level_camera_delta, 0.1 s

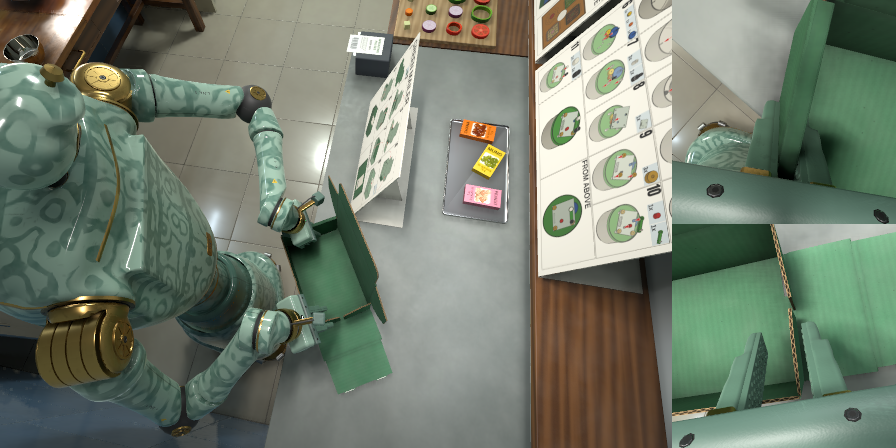R -64 880 114, 52 83 22, 37 1 -93, 29. L -98 943 353, 33 94 12, 34 0 -94, 9. Base. Camera 975, -4 93 37, 100 4 0

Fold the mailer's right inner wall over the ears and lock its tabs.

R512500482508497515493 L501504500500500501491 B500500500
